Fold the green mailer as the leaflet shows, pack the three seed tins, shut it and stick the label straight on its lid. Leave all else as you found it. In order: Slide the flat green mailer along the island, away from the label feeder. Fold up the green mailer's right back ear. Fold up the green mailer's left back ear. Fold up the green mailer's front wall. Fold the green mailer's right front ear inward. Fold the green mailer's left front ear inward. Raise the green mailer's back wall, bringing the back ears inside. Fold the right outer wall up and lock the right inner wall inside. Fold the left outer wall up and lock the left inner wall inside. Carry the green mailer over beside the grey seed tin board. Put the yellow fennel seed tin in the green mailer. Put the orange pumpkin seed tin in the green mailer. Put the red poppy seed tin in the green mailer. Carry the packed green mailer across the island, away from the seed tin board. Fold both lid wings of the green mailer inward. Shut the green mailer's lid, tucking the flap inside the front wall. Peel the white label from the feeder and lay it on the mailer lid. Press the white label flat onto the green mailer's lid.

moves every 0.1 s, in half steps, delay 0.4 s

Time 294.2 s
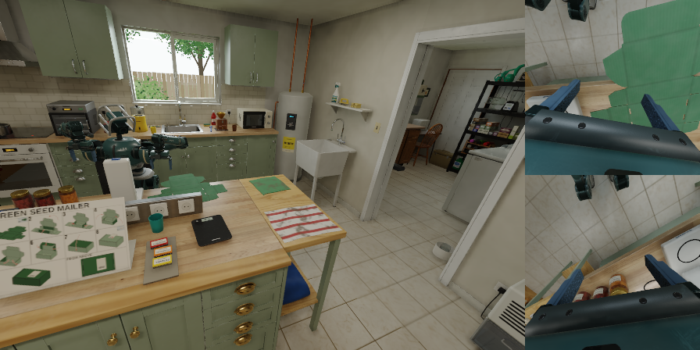C524 R228638573501600500600499506110e174604621 L333658602501600500600499506110e347630671

hold
R500496500 L500496500
R500488500e500488500 L500488500e500488500
R500478500e500476500 L500478500e500476500
R500468500e497464500 L500468500e500466500
R500458500e500460500 L500458500e500460500
R500450500e503458500 L500450500e499454498
R500448500e506458500 L500448500e499454498
R500454500e503458500 L500454500e500456500
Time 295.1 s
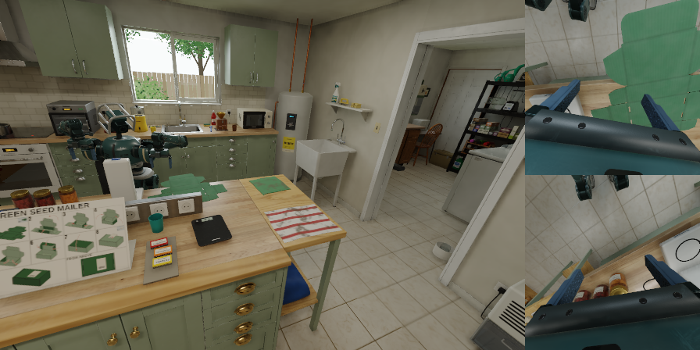C524 R228634573501600500600499506110e174599621 L333654602501600500600499506110e347626671

R500458500e500458500 L500458500e500458500
R500460500e500458500 L500460500e500458500
R500458500e500458500 L500458500e500458500
R500458500e500460500 L500458500e500458500
R500460500e500460500 L500460500e500460500
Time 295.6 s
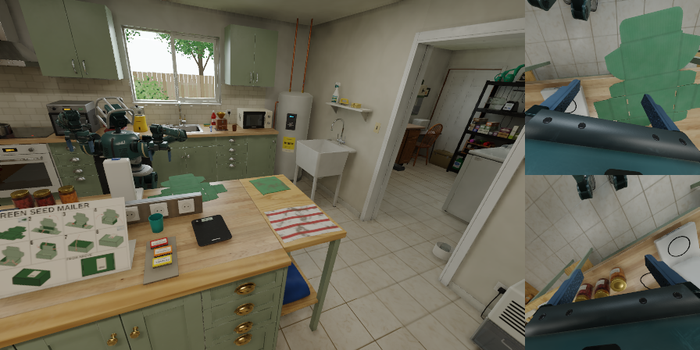C524 R228619573501600500600499506110e174588621 L333639602501600500600499506110e347614671

R500460500e500460500 L500460500e500460500
R500462500e500458500 L500462500e500460500
R500462500e500458500 L500462500e500460500
R500460500e499460498 L500462500e500460500
R500458500e500460500 L500458500e500460500
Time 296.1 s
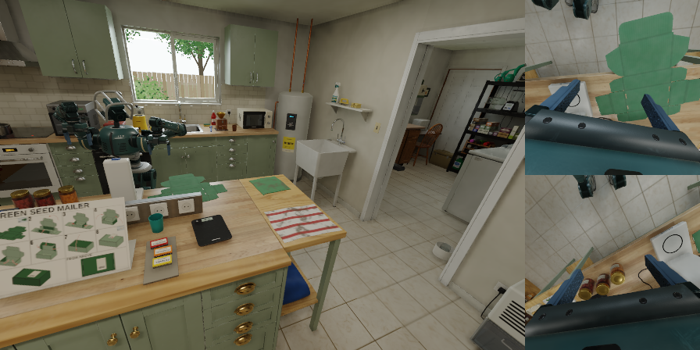C524 R228608573501600500600499506110e174577621 L333628602501600500600499506110e347602671

R500462500e500460500 L500460500e500460500
R500460500e500460500 L500460500e500460500
R500458500e500460500 L500460500e500460500
R500460500e500460500 L500460500e500460500
R500468500e497460500 L500466500e501464502
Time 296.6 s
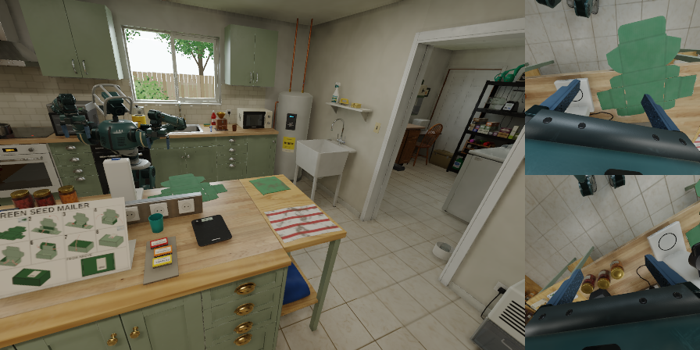C524 R228599573501600500600499506110e174566621 L333619602501600500600499506110e347591671

R500478500e493464498 L500478500e504472502
Re496480498 L500490500e503484500
hold
R500500500
L500498500
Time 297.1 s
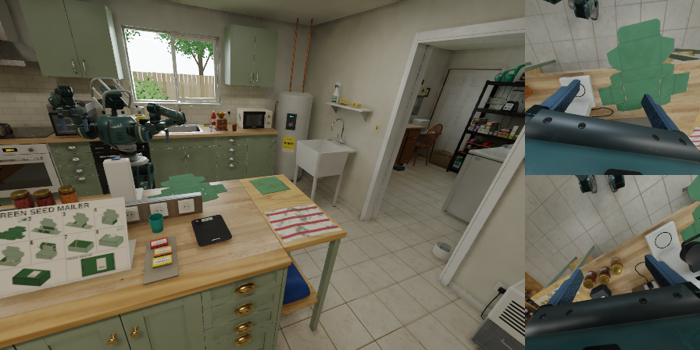C524 R228589573501600500600499506110e174555621 L333609602501600500600499506110e347582671

hold
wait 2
B500502500
B501505501
B501508502
B501509502
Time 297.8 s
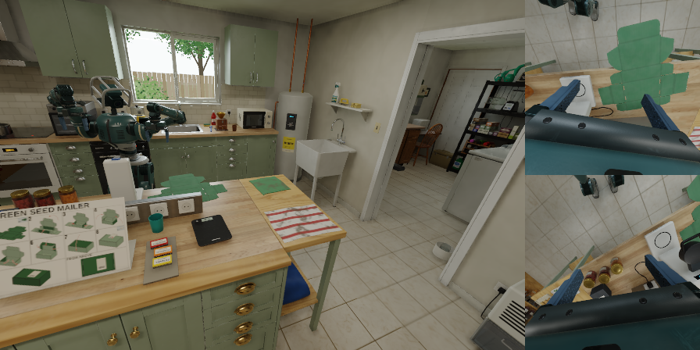C524 R228589573501600500600499506110e174555621 L333609602501600500600499506110e347581671

B502511502
B502513503
B502516504
B502518504
B503520504
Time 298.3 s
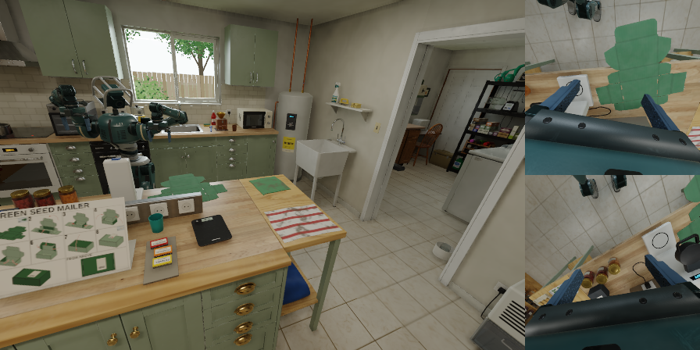C524 R233589573501600500600499507110e178555620 L337609603501600500600499506110e352581672

B503521504
B503523505
B503525505
B504527506
B504529506
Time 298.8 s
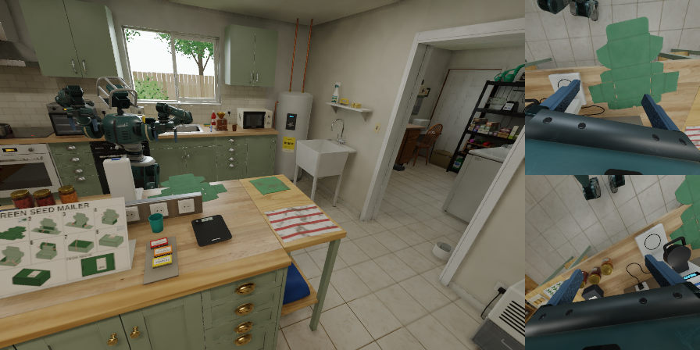C524 R246589572501600500600499508110e189555619 L350609604501600500600499508110e362581673

B504530506
B504532507
B505533507
B505534507
B505535507
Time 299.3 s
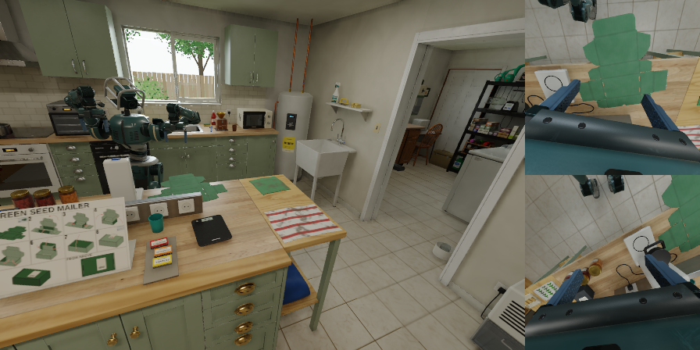C524 R262589572501600500599499510110e206555617 L365609606501600500599499510110e377581675

B505536508
B505537508
B505538508
B505539508
B505540509
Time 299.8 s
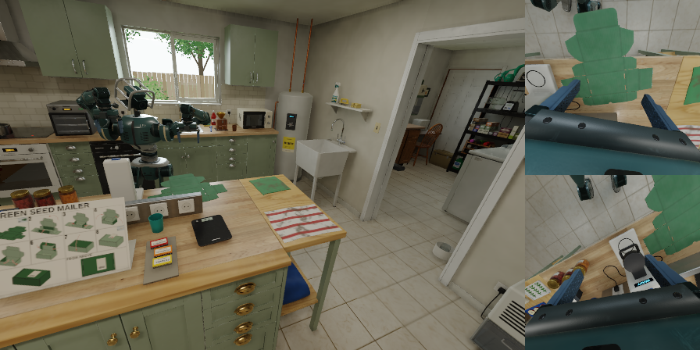C524 R284589572501600500599499513110e226555616 L387609608501600500599499513110e396581678

B505541509
B505541509
B505540508
B506541509
B506541509
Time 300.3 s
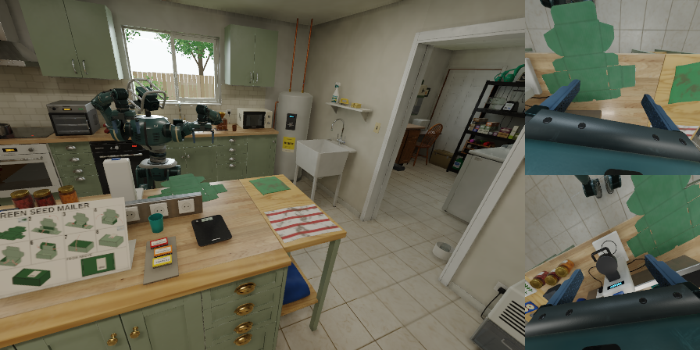C524 R312589573501600500599499517110e250555615 L413609613501600500599499516110e418581683

B505540509
B505540508
B505540508
B506539508
B505539508
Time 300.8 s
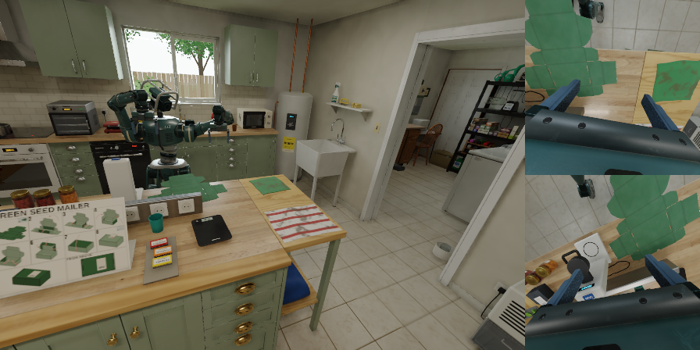C524 R336589574501600500598499519110e275555615 L435609618501600500598499519110e441581688

B505538508
B505537508
B505536508
B505536508
B505535507
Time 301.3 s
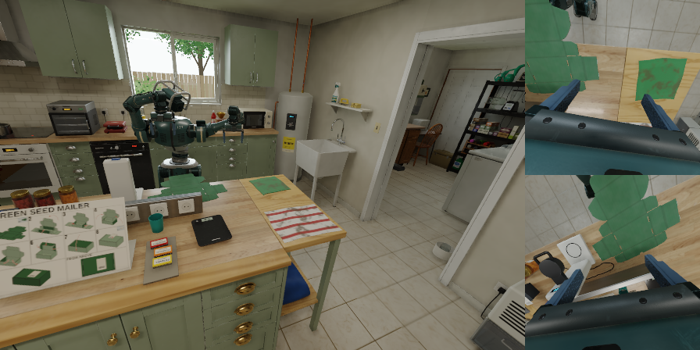C524 R361589577501600500597499522110e299555615 L459609623501600500597499522110e462581694

B504533507
B504531507
B504530507
B504528506
B504526505
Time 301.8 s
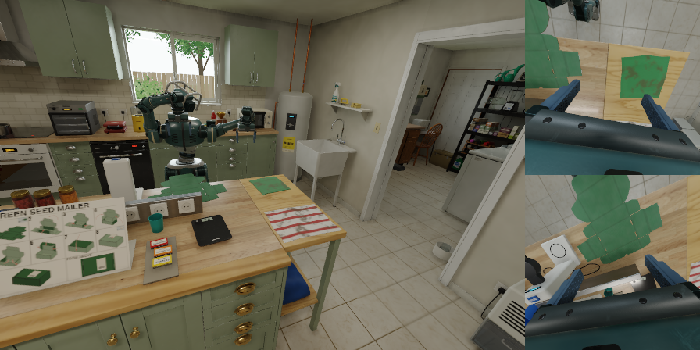C524 R383589580501600500597499525110e320555616 L480609629501600500597499525110e481581699

B503525505
B503524505
B503522505
B503520504
B502517504
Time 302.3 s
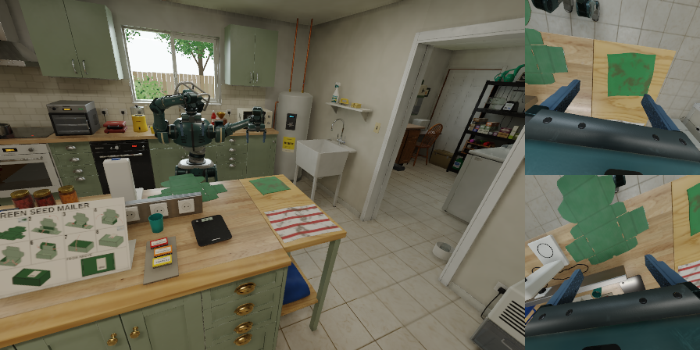C524 R402589583501600500596499528110e337555618 L498609634501600500596499527110e496581704

B502515503
B502513503
B502512502
B501509502
B501507502
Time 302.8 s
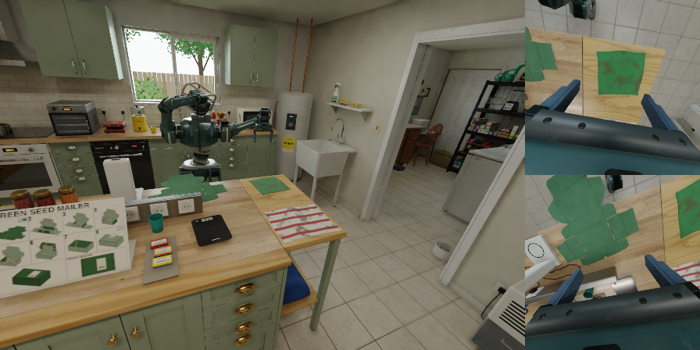C524 R413589585501600500596499529110e348555619 L508609638501600500596499529110e506581708

B501505501
hold
hold
hold
hold
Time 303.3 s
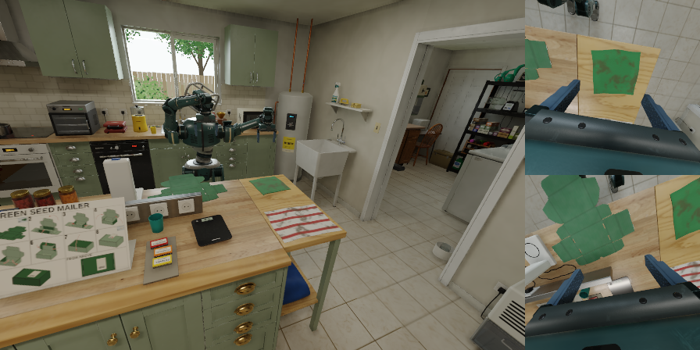C524 R418589586501600500596499530110e354555619 L513609639501600500596499529110e511581710

hold
hold
hold
R504500499499496498500
R510502497496492495500
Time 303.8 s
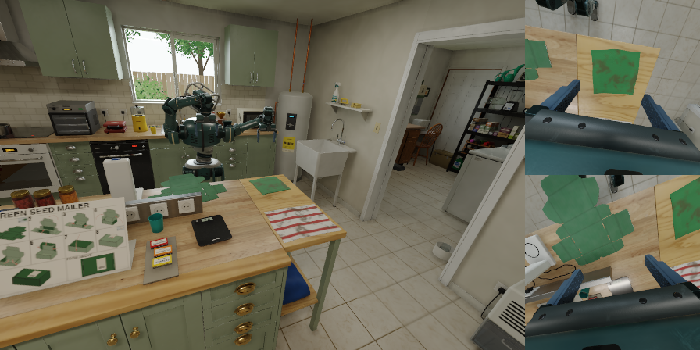C524 R418589586501600500596499529110e354555619 L513609639501600500596499529110e511581709

R519504494494486492500
R526506494491480489500
R536506493488476486500e497510487
R543502492486470483500e497512484
R552498493483464480500e496512485
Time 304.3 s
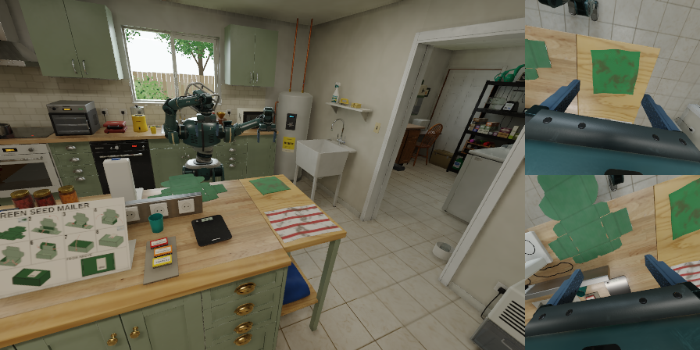C524 R421589585505600497593497537110e354555619 L513609639501600500596499529110e511581709

R561492495479458476500e496512485
R570484496473452471500e491514484
R575472499467448467500e490516482
R579456504463446463500e489516481
R584440510457444458500e489518478
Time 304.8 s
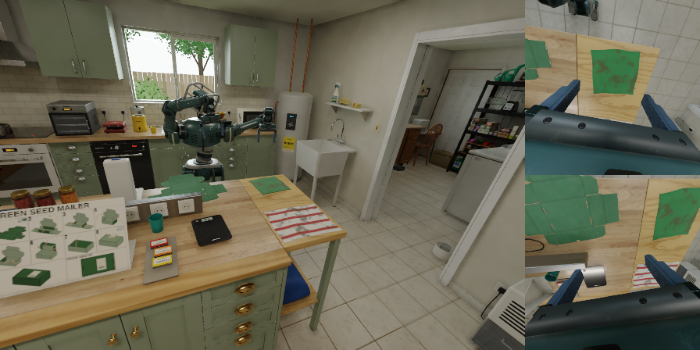C524 R435589583526595486574489566110e353558616 L513609639501600500596499529110e511581709

R576424506450448456500e484522475
R558414488443458454500e475526471
R534412463440470454500e467530467
R513412447440480457500e462532467
R497408447435484458500e454534468
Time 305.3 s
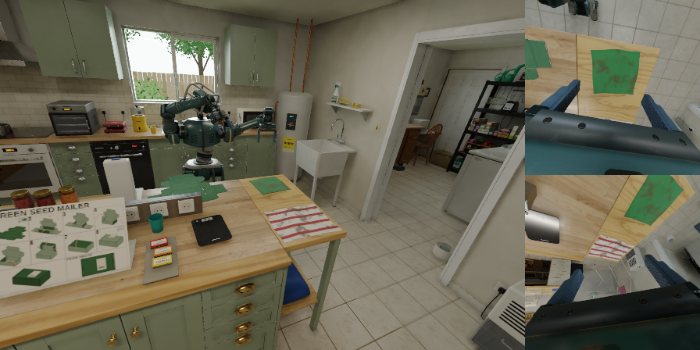C524 R454576584563573475535501594110e350563610 L513609639501600500596499529110e511581709

R484406456427484460500e450536469
R469416469416484466500
R460428484412486470500
R457438505416486472500e440524485
R461446528427482473500e447514493
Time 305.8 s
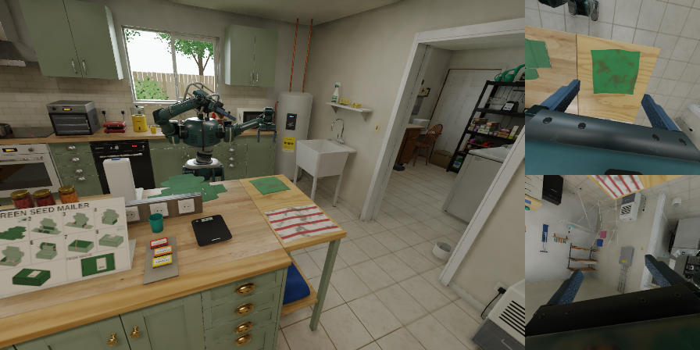C524 R457551573590522462524547585110e340571602 L513609639501600500596499529110e511581709

R467458551441476477500e456510498
R472476569449470483500
R472500581453464490500e466506500
R471526587454460502500e463504503
R470556588456458513500e461506504
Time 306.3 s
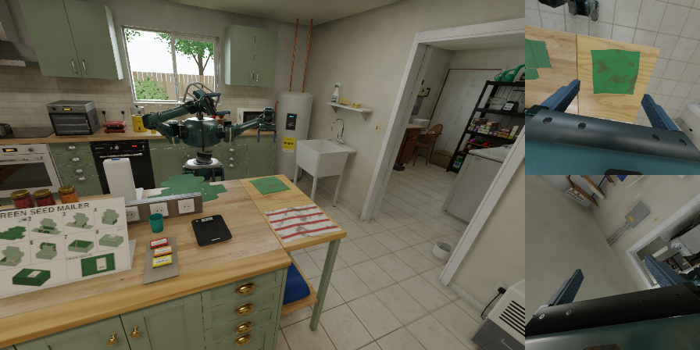C524 R446535576594474478533586539110e325577598 L513609639501600500596499529110e511581709

R466582584457460523500e464506504
R461602575460462534500e467506504
R455622562462464542500e468504506
R448634544465470548500e468506506
R440642528467476554500e470508505
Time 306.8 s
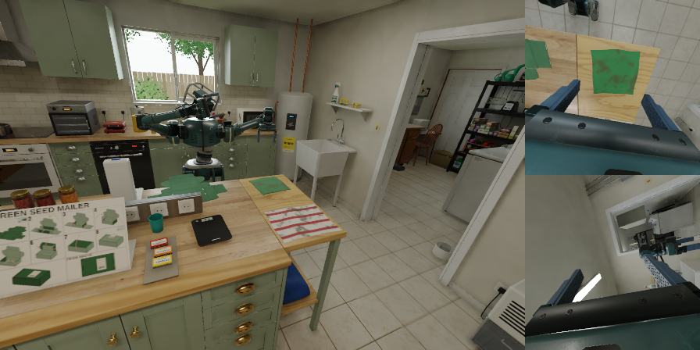C524 R437547601595483528516599505110e315578599 L513609639501600500596499529110e511581709

R429646513468480558500e471508506
R421642496472488560500e472506508
R414634481474494562500e472506508
R410622471472498560500e477506507
R407610464474502559500e478504508
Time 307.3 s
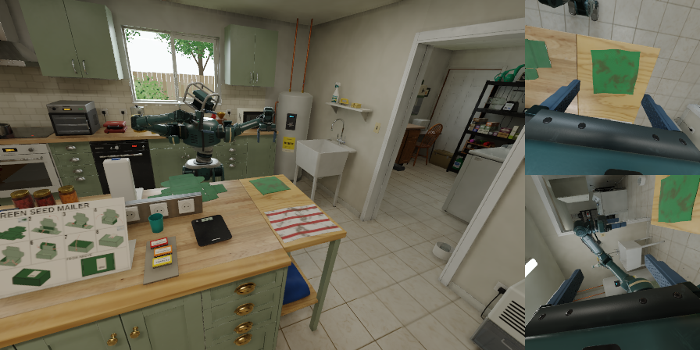C524 R423581610583532546476594477110e306581600 L513609639501600500596499529110e511581709

R403596456475508558500e478504508
R404580455477510553500e480506507
R409566454479512549500e482504507
R413554456479514544500e485504507
R418542459481514540500e485502507
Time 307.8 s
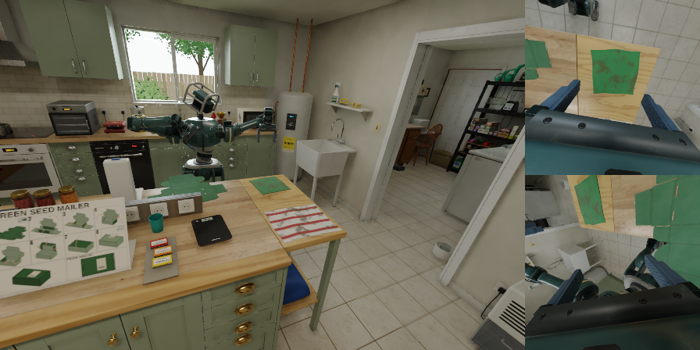C524 R398613601551580532431560459110e299583602 L513609639501600500596499529110e511581709

R428532464483514535500e488504505
R437522469483512530500e490504503
R447516474485510526500e491506502
R455512478488510520500
R466508484492508515500
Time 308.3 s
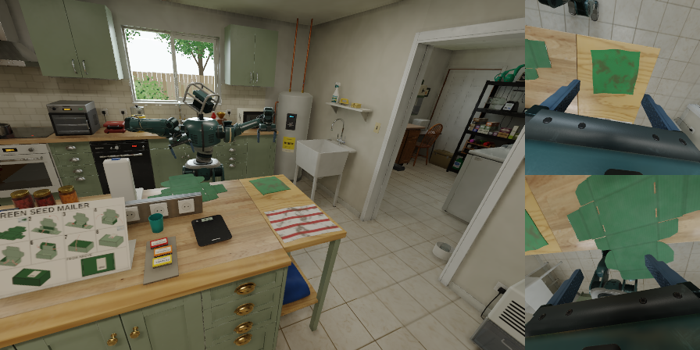C524 R374628589515598510409518463110e294584604 L513609639501600500596499529110e511581709

R475504489493506511500
R488502495
R496500498500502503500
hold
hold
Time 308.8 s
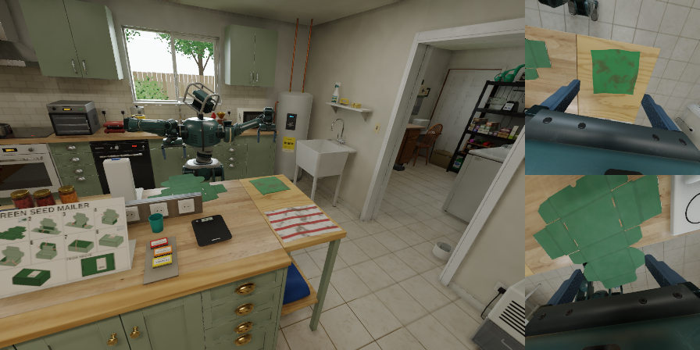C524 R364630585501600500405501469110e292585605 L513609639501600500596499529110e511581709

hold
L499500498
L496500493497502497500
L496502485495502497500
L492502478490504495500
L490502469488506492500
L485502463487506490500
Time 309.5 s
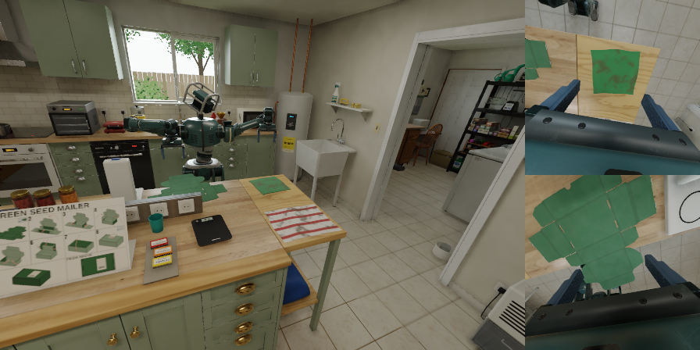C524 R364630584500600500404500470110e292584605 L513609639501600500596499529110e511581709

L480502454484508490500
L473500447480512488500e495486491
L467500442476514487500e494484492
L460498437473516486500e495488491
L452496434471520488500e495490488
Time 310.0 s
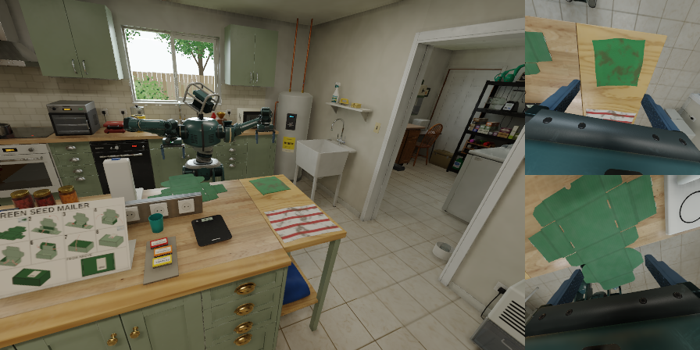C524 R364630584500600500404500470110e292584605 L510610631508599490597495525110e510580707

L448494429468524487500e494488484
L451492424466528484500
L467484415459532477500
L486476409457534468500
L495466410455536462500
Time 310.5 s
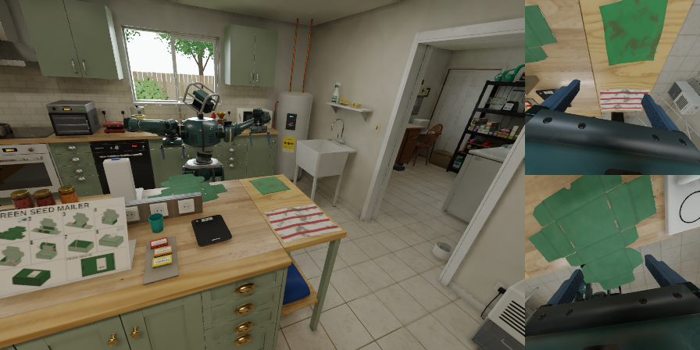C524 R364630584500600500405500470110e292585605 L499609614516592465599488511110e509576704

L487458414454540458500
L474452420454544455500
L458448428454548452500
L440450438455552449500
L422454451455558447500
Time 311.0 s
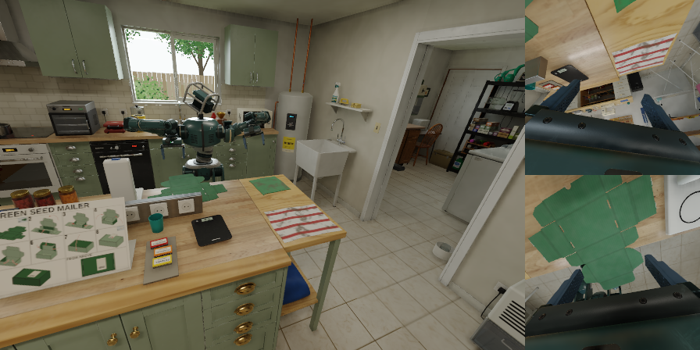C524 R364630584500600500405500470110e292584605 L492603591520567428592461490110e509576699

L403460469455562444500
L389468487455564444500
L381474501458564447500
L381480514463562456500e500510479
L383484523469560463500e496502477
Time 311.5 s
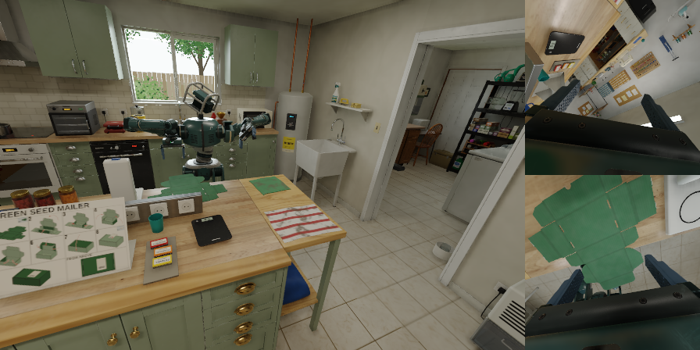C524 R364630584500600500405500470110e292584605 L473590574494522403549416478110e510580695

L388496532477558470500
L392512539485558470500e495504470
L403532546494556468500e495502470
L415552551500554463500e494500471
L433566551505548459500e493504470
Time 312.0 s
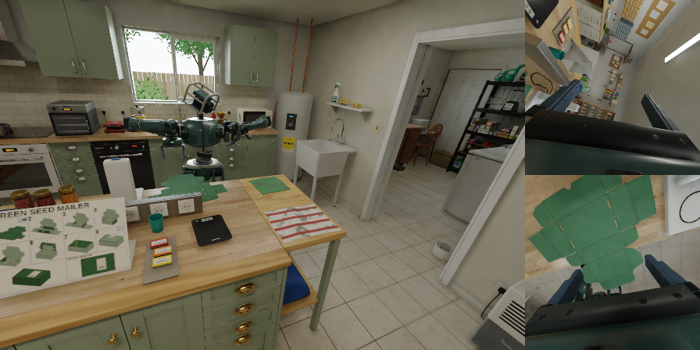C524 R364630584500600500404500470110e292585605 L441585578445503417503400494110e510583688

L454580547509542455500e493506470
L474588543511536451500e493506470
L493590538514530449500e491504471
L512590529516524447500e492506472
L529586528519518448500e492506475
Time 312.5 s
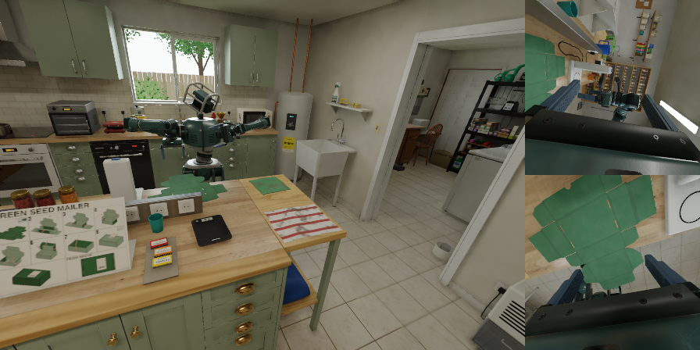C524 R364630584500600500405500470110e292585605 L421597590419525447471404499110e509584680

L543570532521512451500e494502484
L553552534524506454500e498498494
R500500500 L558538535523502457500e498500494
L560530533522498461500e497498497
L561524529520496462500e500498500
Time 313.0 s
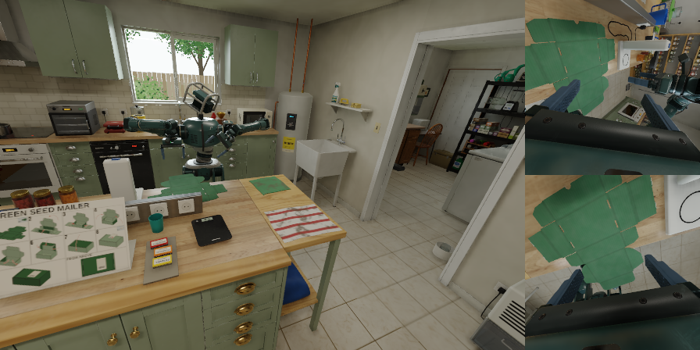C524 R364630584500600500405500470110e292584605 L423621599432568473430429498110e507585674

L560516525517494465500e499502496
L558510522516492466500e499500496
L554506520514490470500e497498497
L551502517512490471500e497498497
L547500515511492475500e497498497
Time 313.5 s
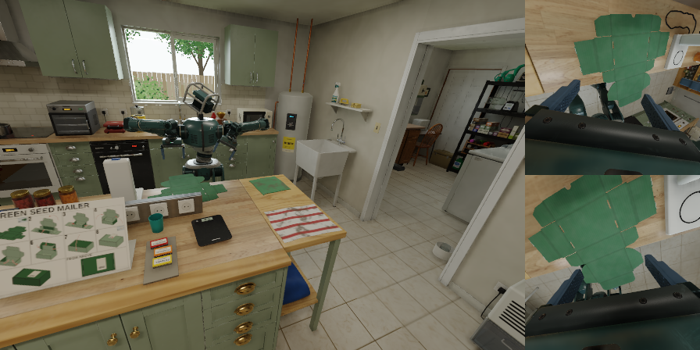C524 R364630584500600500404500470110e292584605 L439630608463592488409461486110e507585673

L540498513508492478500e499498498
L533496511506494482500e499498498
L526496509506494485500e499502496
L519498507504496489500
L513498502502496493500
